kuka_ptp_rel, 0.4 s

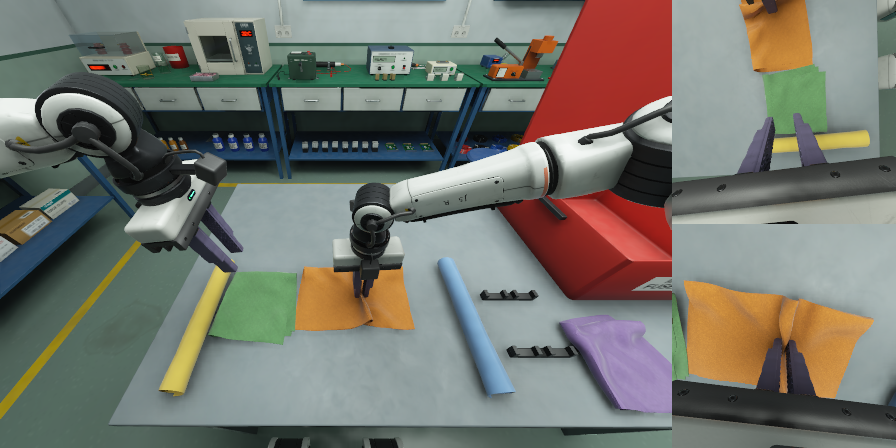R joints 101 18 -118 102 -84 65 77, 414 -59 818, 0 0 -100, 5 -100 0, 9. L joints 99 57 -87 122 -82 87 -24, 400 192 971, 10 -14 -99, -100 -1 -10, 30. Torso joints 332. Base. Head 0 45. Camera 151 0 1304, 71 0 -71, 0 -100 0

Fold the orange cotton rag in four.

R: PTP_REL {A1 0.42, A2 0.50, A3 0.29, A4 0.49, A5 0.19, A6 0.14, A7 -0.13}
R: GRIP(4.1)
L: PTP_REL {A1 -0.01, A2 0.06, A3 -0.01, A4 0.06, A5 -0.02, A6 -0.03, A7 -0.01}
